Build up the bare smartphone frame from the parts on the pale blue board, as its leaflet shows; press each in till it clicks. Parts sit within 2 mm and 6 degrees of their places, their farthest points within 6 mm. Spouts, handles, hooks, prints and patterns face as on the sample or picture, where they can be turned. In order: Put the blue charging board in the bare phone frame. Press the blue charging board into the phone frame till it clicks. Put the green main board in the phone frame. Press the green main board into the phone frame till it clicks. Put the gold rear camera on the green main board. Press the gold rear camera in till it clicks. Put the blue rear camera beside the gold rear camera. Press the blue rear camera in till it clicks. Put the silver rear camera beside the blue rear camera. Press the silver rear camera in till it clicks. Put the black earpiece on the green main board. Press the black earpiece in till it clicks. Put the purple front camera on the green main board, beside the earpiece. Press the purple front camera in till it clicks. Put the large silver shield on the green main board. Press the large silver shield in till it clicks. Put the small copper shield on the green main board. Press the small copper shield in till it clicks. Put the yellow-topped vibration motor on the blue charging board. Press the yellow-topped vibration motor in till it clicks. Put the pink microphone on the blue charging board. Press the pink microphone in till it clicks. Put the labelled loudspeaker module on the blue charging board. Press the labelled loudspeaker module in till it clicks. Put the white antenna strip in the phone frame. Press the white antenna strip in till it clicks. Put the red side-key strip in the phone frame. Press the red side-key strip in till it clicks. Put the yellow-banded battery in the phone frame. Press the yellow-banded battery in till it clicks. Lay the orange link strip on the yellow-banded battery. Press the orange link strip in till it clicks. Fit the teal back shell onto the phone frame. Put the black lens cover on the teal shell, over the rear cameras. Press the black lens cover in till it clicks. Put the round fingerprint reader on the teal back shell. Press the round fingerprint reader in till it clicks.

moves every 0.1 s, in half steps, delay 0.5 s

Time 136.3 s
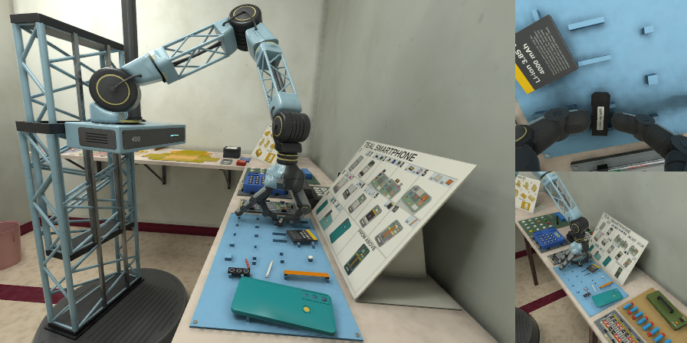C513 R521573422498600500404498529023t500475658i530624657m500522660r470623658e485421494

R493500503
R496500501
hold
hold
Rt500503500m500498500
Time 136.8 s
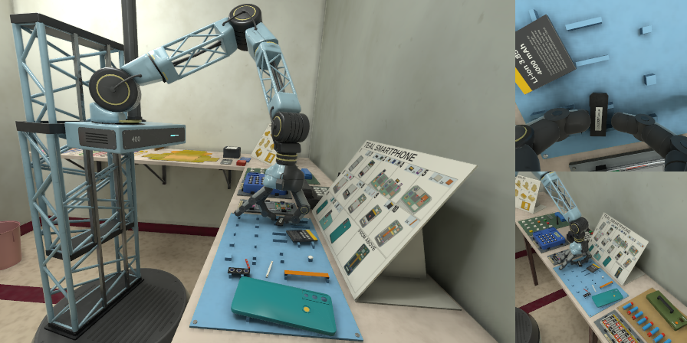C513 R520573422498600500404498529023t500475658i530624657m500522660r470623658e485421494

Rt500506500m500495500
hold
Rm500495500
Rt500503500m500495500
Rt500499499m500498499r500501499
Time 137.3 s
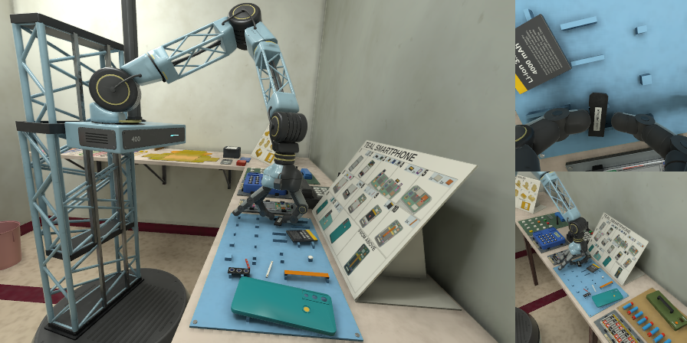C513 R519573423498600500404498529023t500475658i530624657m500522660r470623658e484420494

Ri500497502m500498498r500498501
Ri500496504r500497503
Rt500502499i500494505m500497499r500497502
Rt500503499i500493506r500499500
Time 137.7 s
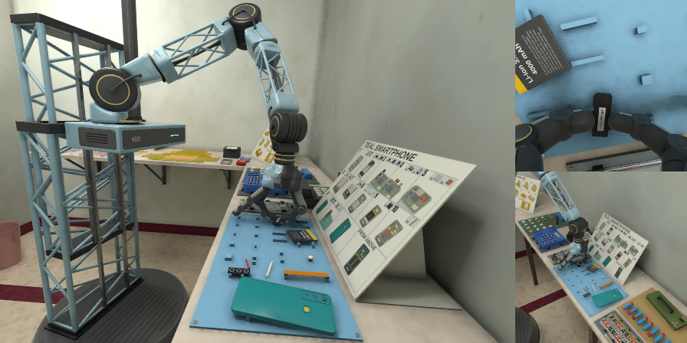C513 R519573423498600500404498529015t500480658i530624657m500518660r470623658e484420494

Ri500495504r500499500
R500498500r500495503
R500492500r500495504
R498484502i500499501
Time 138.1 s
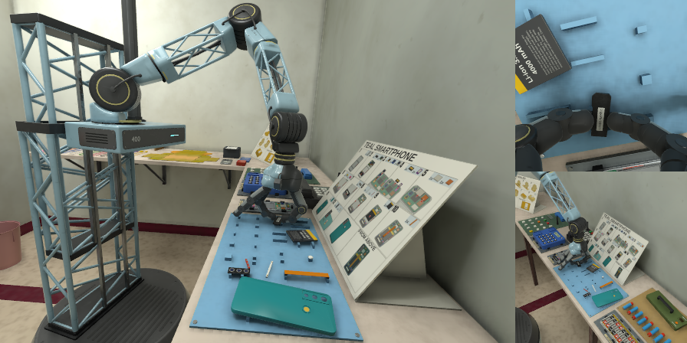C513 R519573423498600500404498529015t500479658i530623659m500517660r470620661e484420494

R491474512500496500500
R480470526500492500500
R467480550500488500500i500502498e466468534
R454494570500484502500e462470543
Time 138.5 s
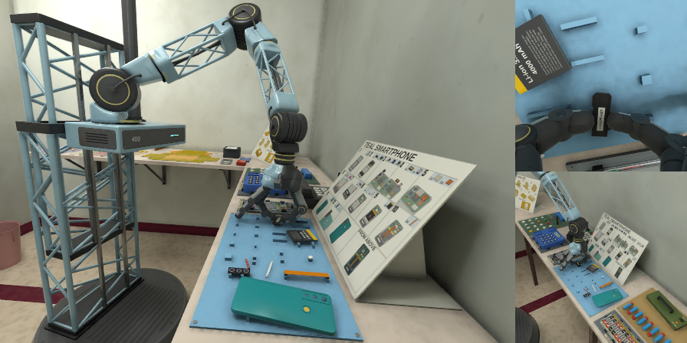C513 R519573423498600500404498529015t500480658i530616664m500517660r470617663e484420494

R444500586500482502500e455468545
R438500589502480502500i500498501e452466543
R441500583502480502500i500496503e455468539
R449502575499482504500e460474534
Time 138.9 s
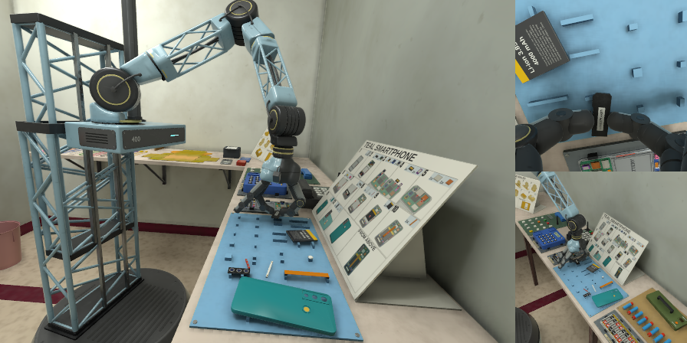C513 R518569425498600500404498527015t500480658i530615665m500517660r470613666e480415496

R461508559499486504500e472486527
R473512541502490502500e486496517
R484514525
R494512511500498500500
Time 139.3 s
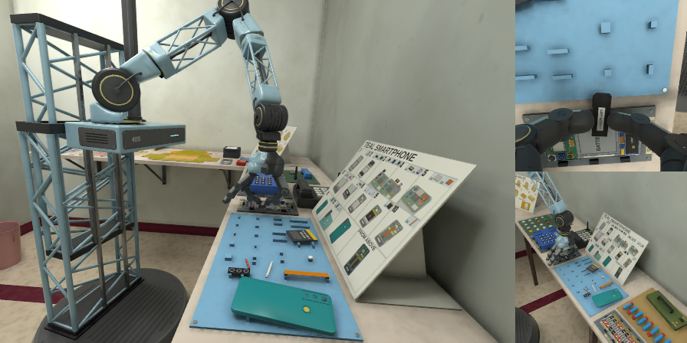C513 R506567443498600500401498513015t500480658i530616664m500517661r470613666e471408506

hold
hold
hold
R498508498
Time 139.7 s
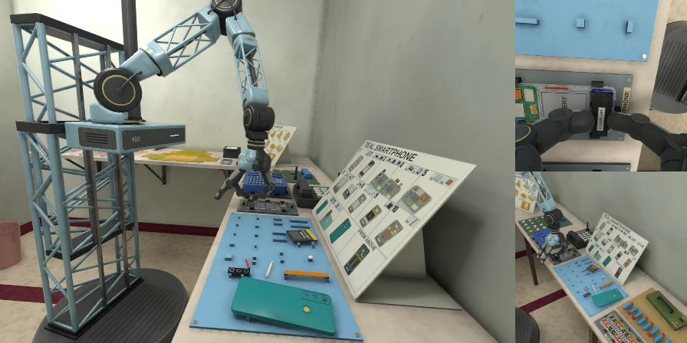C513 R497569456496600499400496501015t500480658i530613666m500517661r470613666e464404511

R499516496502500500500
R501516496
R502510498
hold
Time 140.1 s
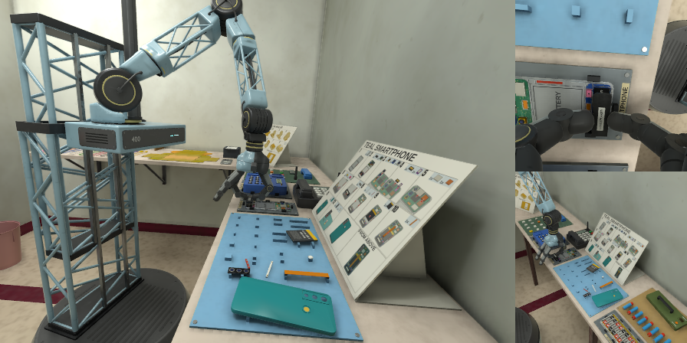C513 R496571458496600499400496500015t500480658i530613666m500517661r470613666e464405512

hold
Rt500501500
Rm500499500
Rt500499500m500501500
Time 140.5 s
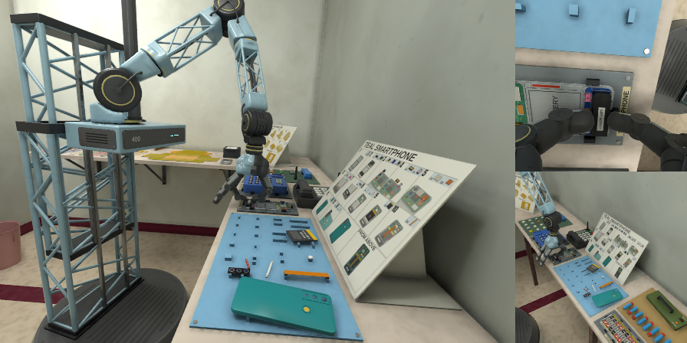C513 R496573457496600500400496500015t500480658i530613666m500517661r470613666e467406510

hold
Rt500498500m500502500
Rt500498500
Rm500503501
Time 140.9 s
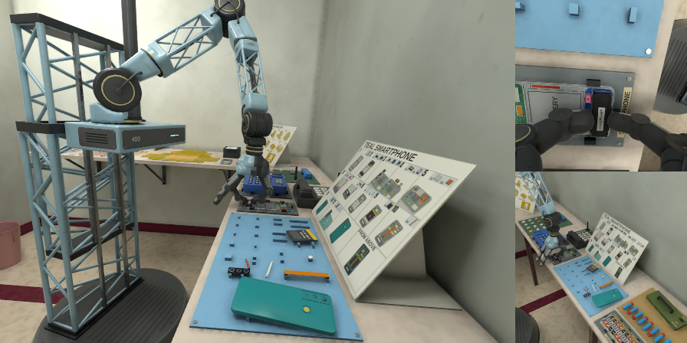C513 R496573457496600500400496500015t500480658i530613666m500517660r470613666e467406510

hold
hold
Rm500502501
hold
R498496500m500502501
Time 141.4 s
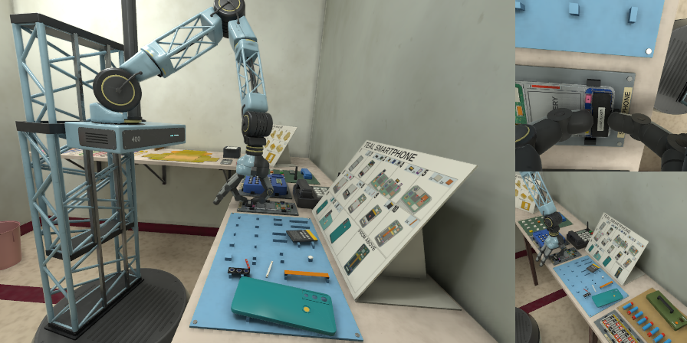C513 R496574457496600500400496500017t500478658i530613666m500518660r470613666e467406510

R498490500
R494490501500500502500i500503498m500501500r500503498
R486494499499500506500i500507494m500500499r500507495
R476498499500500510500i500509493r500509493
R469498499499500512500i500508494r500508494
R480502500500500508500i500505496
R492508500i500502498r500503497
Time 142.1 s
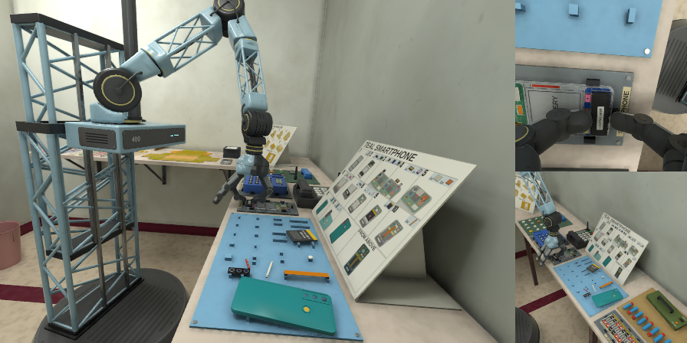C513 R496573457496600500400496500020t500477658i530613666m500521661r470613666e466406510

R500512500
R500512500i500503497r500503497
R498516500i500504496r500504496
R498518500500500502500
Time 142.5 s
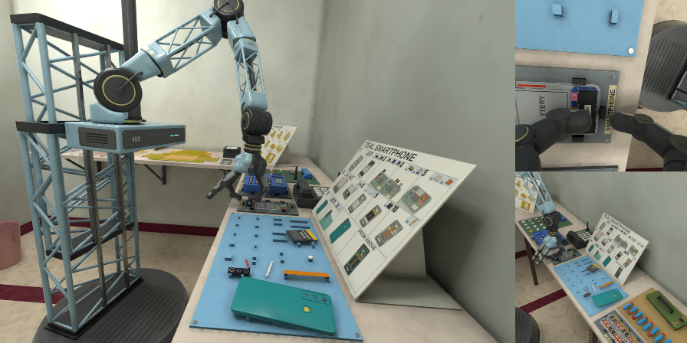C513 R491572457489599500401489500020t500477658i530622659m500521660r470622660e466407513

Rt500498503
Rt500497505i500503497r500505496
Rt500496506
Rt500496507r500503497
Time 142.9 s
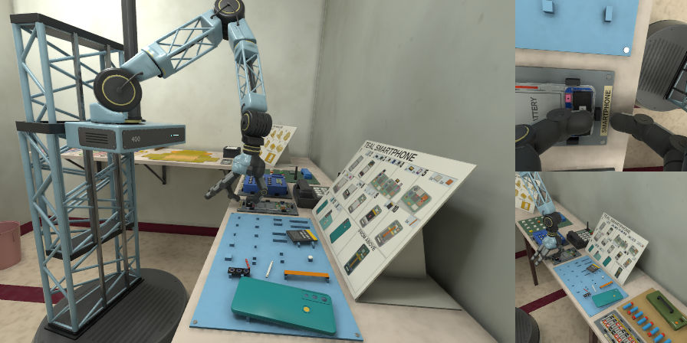C513 R490573457489599500401489500019t500479656i530621660m500521660r470621660e467408513

R496510499t500497505m500498500
R496500499t500501504m500495500
R497486495t500502503
R503474478t500503501m500495500
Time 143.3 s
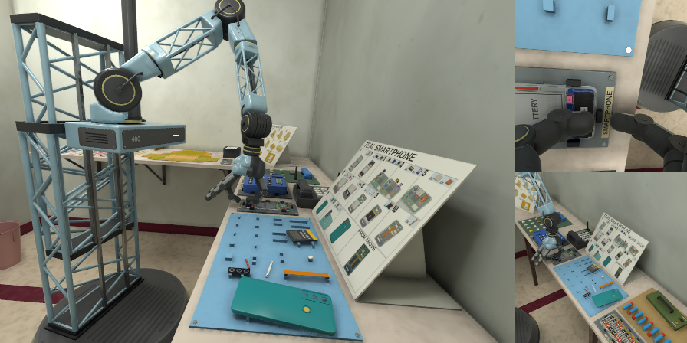C513 R490574457489599500401489500018t500480654i530621660m500521660r470622659e467408513

R510466453500502500500t500500499m500499500
R519476422500504500500t500501499i500502498m500498499r500496504e523500462
R525490397500504498500t500502500i500504496m500499500r500500501e543514444
R528500383500504498500t500501500i500503497m500498499r500499501
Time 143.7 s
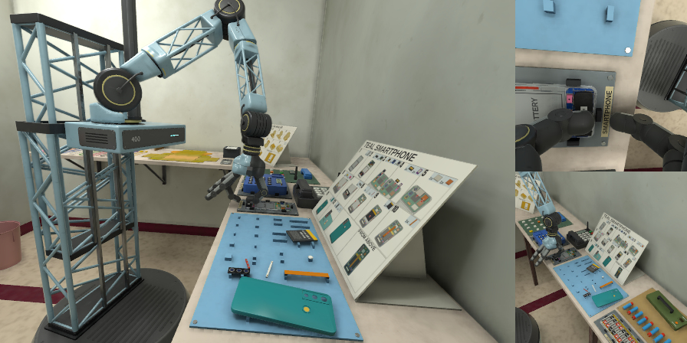C513 R490573457489599500401489500016t500480656i530621661m500519660r470625657e467408513

R529500377500504498500i500502498m500498499r500498502
R529500375498504498500i500505495m500500501r500501499
R529500377499504496500t500501500i500504496m500499500r500501499
R529500377499506496500i500506494m500500501r500503497
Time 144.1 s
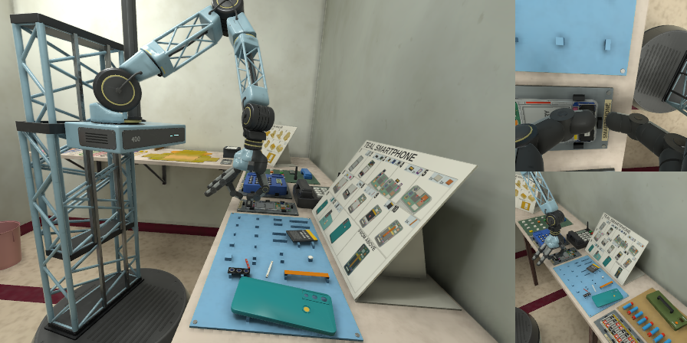C513 R491568450489599500401489501011t500481657i530621661m500515660r470625657e468406508

R527500377i500505495m500498499r500502498e537534424
R529500377498504498500i500505496m500501500r500504497e533536423
R528498379499506496500m500501500e528534420
R525498387i500505496r500502498
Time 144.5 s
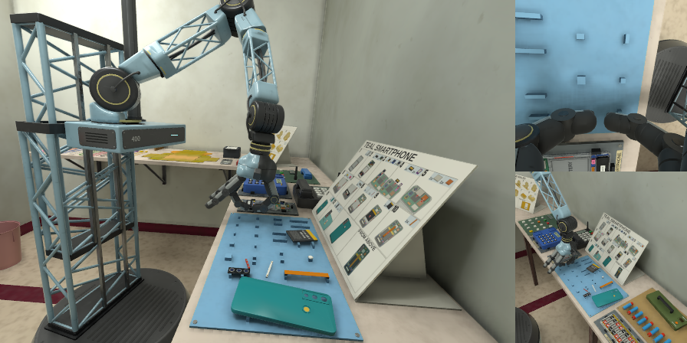C513 R498567421490599501401490505008t500482657i530619662m500514659r470622659e479411491

R521502402498504498500i500504496r500501499
R519506424
R514512444498502498500
R507514467i500501499
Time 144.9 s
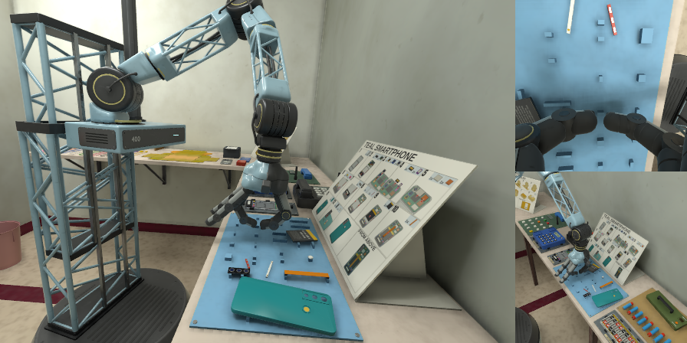C513 R504568394491600501401491508007t500483657i530619662m500513659r470622659e487418473

R503512486
R503504497498500498500
hold
hold
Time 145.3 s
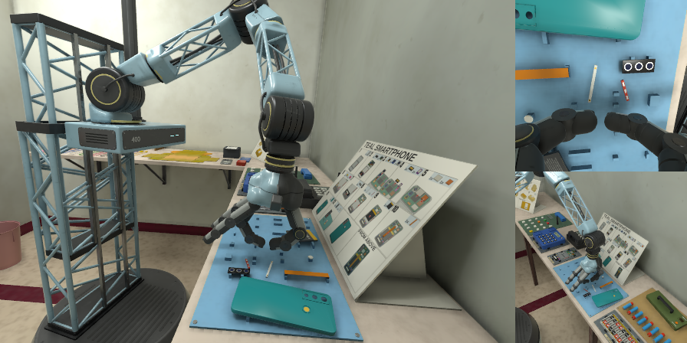C513 R509568373493600501401492511008t500483658i530624658m500514660r470625657e491425458

R500510502
R502520502
R502522502
R502518502
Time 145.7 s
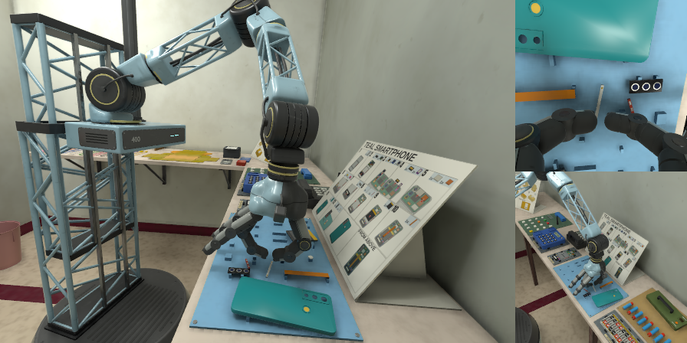C513 R510570368494600501401494512008t500483658i530625657m500514660r470625657e492428454

R500514502
R500508500
R500504498
Rm500500501
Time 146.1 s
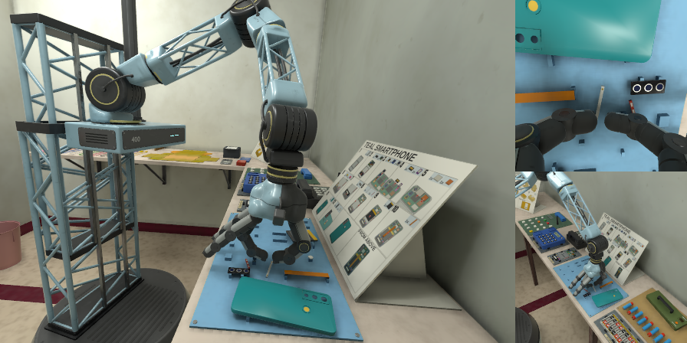C513 R510572368494600500401494512008t500483658i530625657m500514660r470625657e493429454

hold
hold
Rt500503500m500497500
Rt500505500m500496500
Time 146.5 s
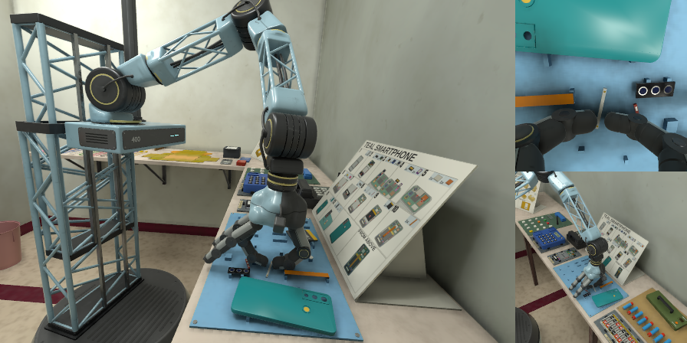C513 R510575368494600501401494512008t500483658i530625657m500514659r470625657e493430453

Rm500495500
Rt500504500m500496500
Rt500504500m500496500
Rt500501500m500499500
Ri500497503m500498499r500497502
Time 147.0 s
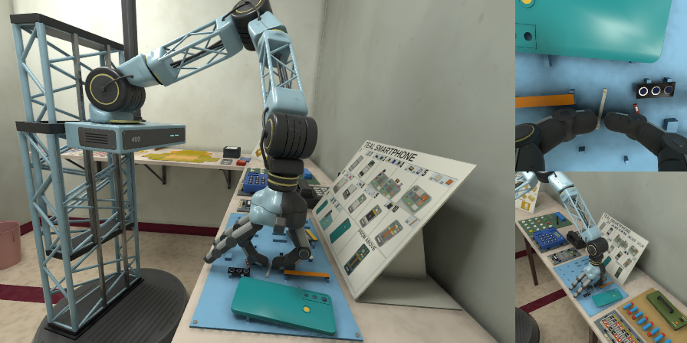C513 R510575368494600500401494512005t500484657i530625657m500513660r470625657e493431453

Ri500495505r500495505
Ri500493506r500494505
Ri500496503r500495505
Ri500499501r500496503
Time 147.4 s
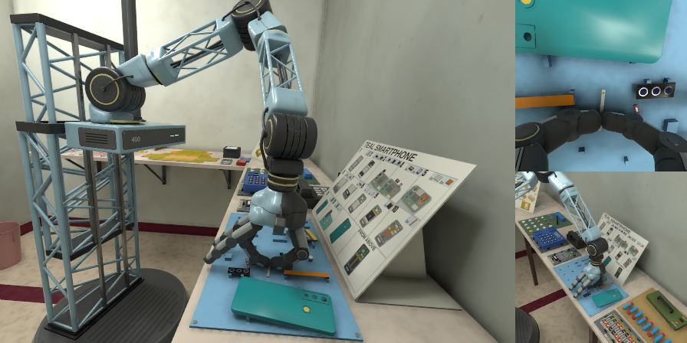C513 R510576368494600500401494512000t500489658i530625657m500509660r470625657e493431453

R500496500i500498502r500497502
R500488500i500497502r500499501
R498476508500498500500i500500499r500499501
R499464522500490500500i500502498e488472526
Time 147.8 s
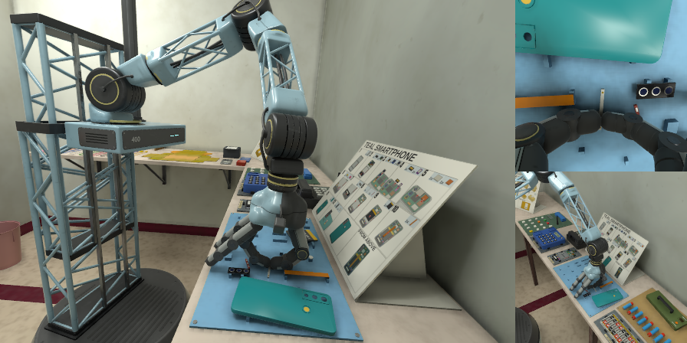C513 R510576368494600500401494512000t500488658i530621661m500509660r470621660e493431453

R500466547500478500500i500499500r500501499e483464541
R497480577500464500500r500501499e478458553
R497494600500452500500
R498498612500444500500r500499501
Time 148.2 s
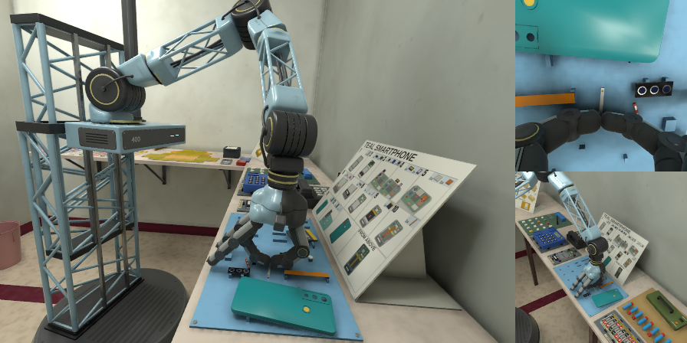C513 R510574368494600500401494512000t500488658i530616664m500509660r470617663e493430453

R497500618500442502500
R496500620500442502500
R496500620500442500500r500501499
R496500620502442500500r500502498
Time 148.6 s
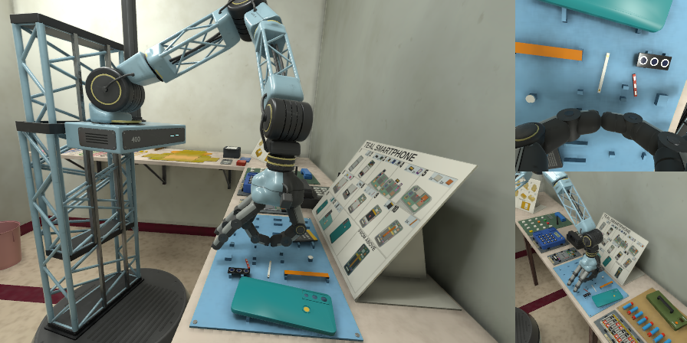C513 R510568381494600499401494491000t500488658i530615664m500509660r470617664e489422461

R496500620502442502500e464468553
R496500620500442502500r500499500e465472556
R496500620500442500500r500498502e463472549
R495500618502442500500e464474543
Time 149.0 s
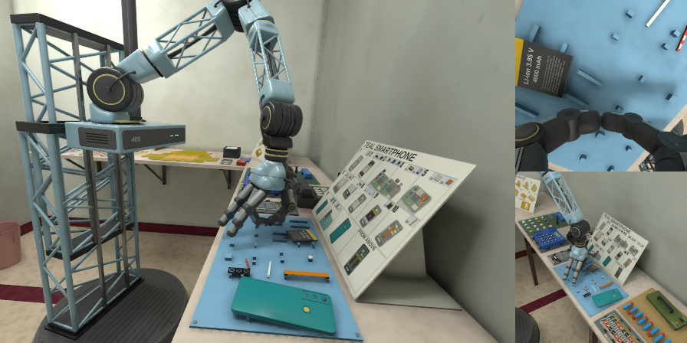C513 R510568407495600496414494449000t500488658i530615664m500509660r470616664e482411474

R496500612502446500500
R498500604500450500500r500502498
R496504585500458500500
R496510565502468500500
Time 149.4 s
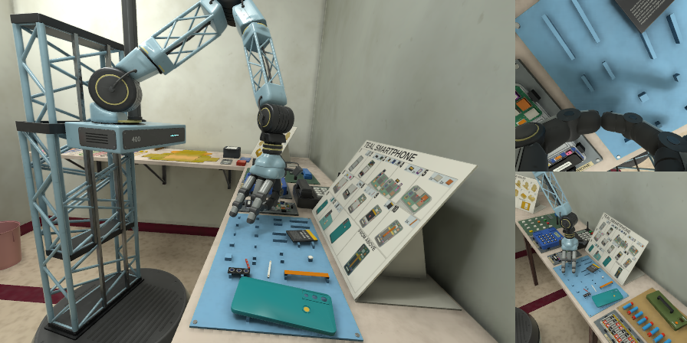C513 R509568433497600494446493416000t500488658i530615664m500509660r470617663e474403486

R499514543502480500500
R500514520502490500500
R500510508r500505496
hold
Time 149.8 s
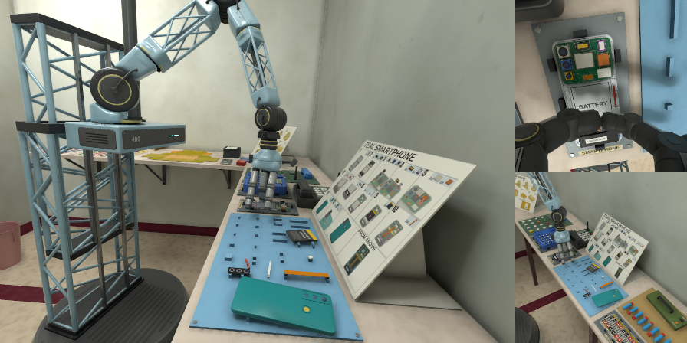C513 R509568457499600493483493402000t500488658i530615664m500509660r470616665e466399496

R500500500
hold
hold
R499488494500502500500i500501500r500504497
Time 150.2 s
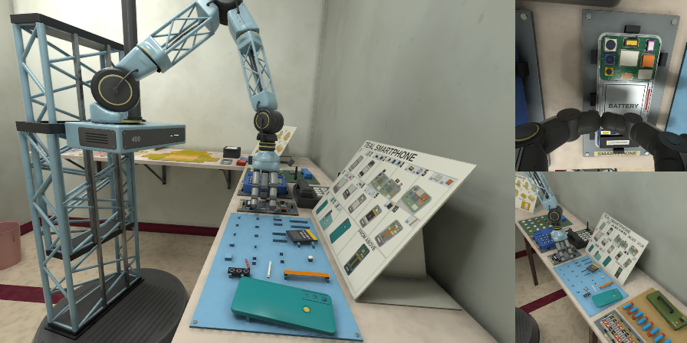C513 R509571465499600494497494400000t500488658i530615664m500509660r470614666e465399499

R499478485500506500500t500498500i500504497m500502500r500505496
R500482461500520500500t500495500i500507495m500505500r500505496
R504492433498532500500t500495500i500508494m500506500r500505495
R504498407500544500500i500506495
R504498388500554500500r500504496
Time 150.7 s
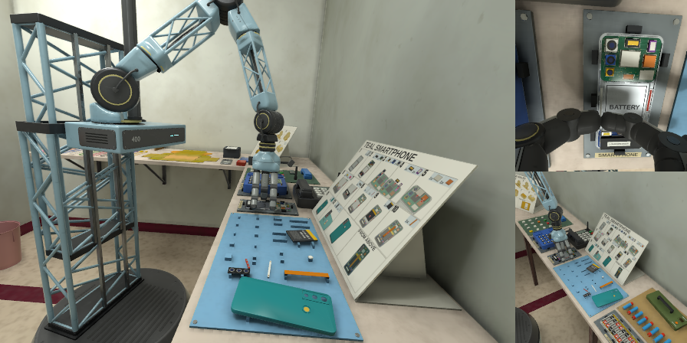C513 R509571465500600494496494400000t500488658i530615664m500509660r470617664e466399498

R503500376500560500500r500503497
R505500372498564500500r500503497e541534462
R506500370498564500500e545540465
R503500372500562502500r500503497e544542456
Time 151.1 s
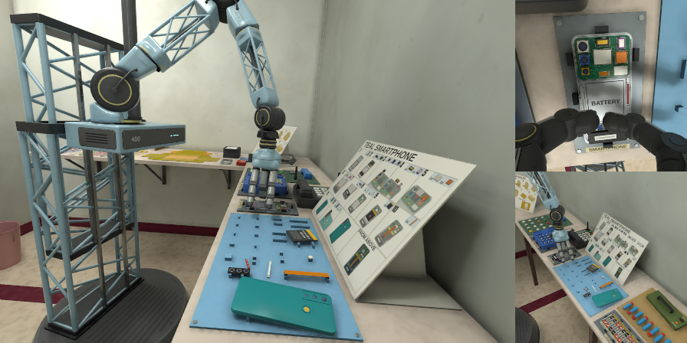C513 R509568457499600493482493402005t500485658i530622659m500513660r470621660e465398496

R504500370500562502500r500503497e544544448
R504500370498564500500r500503497e543546444
R503500372498564500500r500503497e543550444
R503500374498562500500r500504497
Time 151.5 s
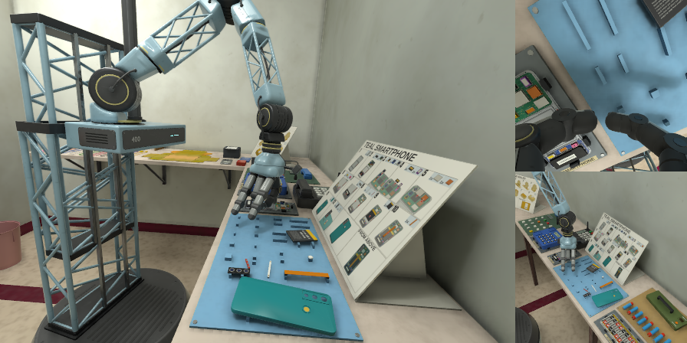C513 R510568431496600495441494419009t500483658i530624657m500515660r470620661e473403487

R503500382500556500500
R502500396500550500500
R501506418498538500500r500505496
R501512441498528500500r500505496
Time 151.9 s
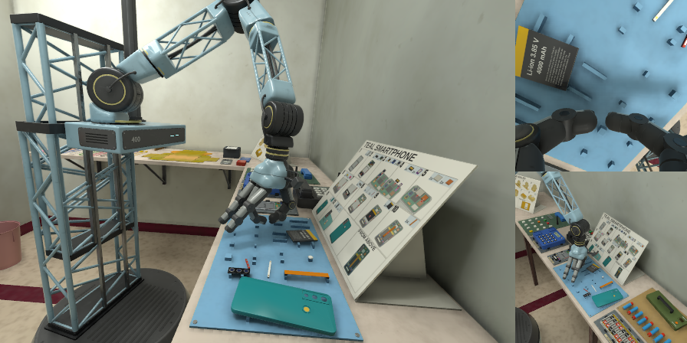C513 R510568406493600497413493451009t500483658i530625657m500515660r470617663e483413475

R502512464498516500500r500504496
R501512484500508500500
Rr500503497
R500502500r500503497
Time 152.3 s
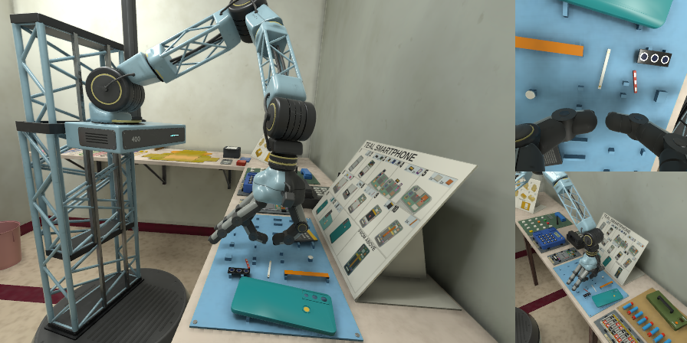C513 R510568377492600501400492499009t500483658i530625657m500515660r470620662e491424461

hold
hold
R502510502
R502518502r500503497
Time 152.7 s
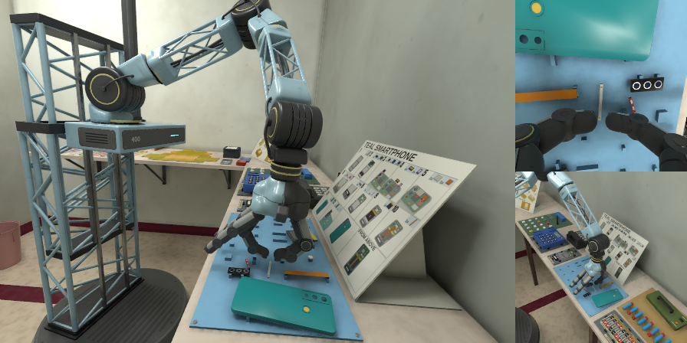C513 R511571368492600501401492514009t500483658i530625657m500515660r470622660e493429455

R502520500
R502514500e505512503
R500510500r500503497
R500506500
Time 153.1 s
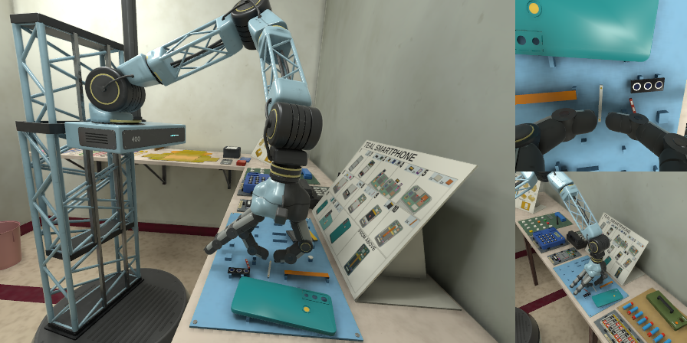C513 R511571368492600501401492514009t500483658i530625657m500515660r470621661e493430455

R502502498r500503497
R506500499r500503497
R508500502r500506494
R506500499
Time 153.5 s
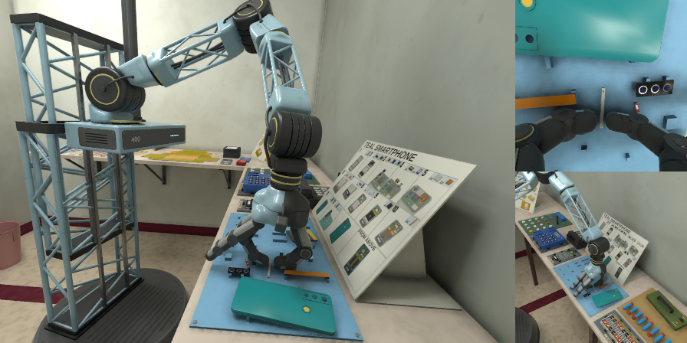C513 R511575368492600501401492514009t500483658i530625657m500515660r470620662e494432454

R504500499
hold
hold
hold
